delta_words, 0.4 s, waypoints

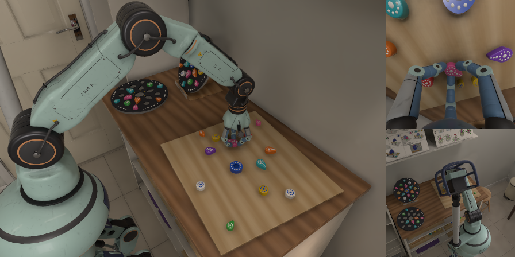R 121 691 708, 0 100 0, -88 0 48, 22, tips 0 -18 146, 17 10 146, -16 10 146. Base. Camera 721, -3 66 75, 100 5 0

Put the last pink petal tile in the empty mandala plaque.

R left 1 up 15 away 1 close 15t500512494i484491492m517491491 B500500500
